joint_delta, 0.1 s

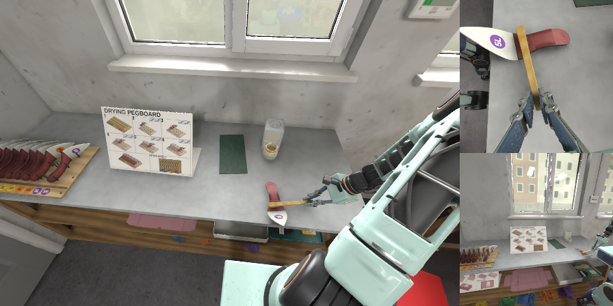R joints 41 49 3 114 38 36 4, 393 -149 40, 10 43 -90, 97 16 19, 13. Torso joints 408. Base. Head 6 49. Camera -2 143 761, 66 7 -75, 10 -99 0

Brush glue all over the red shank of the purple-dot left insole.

R506509485468485525504496 B500500500 E499500
